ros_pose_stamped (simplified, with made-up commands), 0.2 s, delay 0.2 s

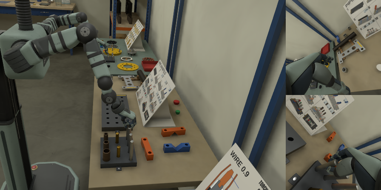R 541 -268 108, 0 0 -100, 100 -1 0, 9, tips 13 29 104, 20 52 105, 6 48 105, -8 34 50. L 411 429 252, 0 0 -100, -91 -42 0, 81, tips 13 10 103, 18 -89 104, 3 -89 105, -11 -90 102. Base. Camera 400 -1251 808, 18 87 -46, 98 -16 8
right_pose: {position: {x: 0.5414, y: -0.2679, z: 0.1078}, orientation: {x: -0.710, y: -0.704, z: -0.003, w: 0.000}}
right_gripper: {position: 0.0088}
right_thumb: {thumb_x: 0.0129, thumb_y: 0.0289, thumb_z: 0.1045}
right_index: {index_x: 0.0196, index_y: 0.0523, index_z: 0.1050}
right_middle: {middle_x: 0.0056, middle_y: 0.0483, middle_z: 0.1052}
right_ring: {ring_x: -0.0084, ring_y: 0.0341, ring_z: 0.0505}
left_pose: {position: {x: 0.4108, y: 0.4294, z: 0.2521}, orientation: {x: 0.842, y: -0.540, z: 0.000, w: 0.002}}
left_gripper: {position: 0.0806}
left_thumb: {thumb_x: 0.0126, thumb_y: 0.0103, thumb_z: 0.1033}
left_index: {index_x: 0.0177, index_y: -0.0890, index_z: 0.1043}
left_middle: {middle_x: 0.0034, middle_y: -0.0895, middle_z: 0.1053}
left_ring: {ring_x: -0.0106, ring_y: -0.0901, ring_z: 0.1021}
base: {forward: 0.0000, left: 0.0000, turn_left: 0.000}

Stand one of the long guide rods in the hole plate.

right_pose: {position: {x: 0.5418, y: -0.2678, z: 0.1142}, orientation: {x: -0.710, y: -0.704, z: -0.003, w: 0.000}}
right_gripper: {position: 0.0000}
right_thumb: {thumb_x: 0.0130, thumb_y: 0.0379, thumb_z: 0.1014}
right_index: {index_x: 0.0188, index_y: 0.0476, index_z: 0.1035}
right_middle: {middle_x: 0.0046, middle_y: 0.0444, middle_z: 0.1032}
right_ring: {ring_x: -0.0084, ring_y: 0.0351, ring_z: 0.0482}
left_pose: {position: {x: 0.4106, y: 0.4294, z: 0.2522}, orientation: {x: 0.842, y: -0.540, z: 0.001, w: 0.002}}
base: {forward: 0.0001, left: 0.0000, turn_left: 0.000}
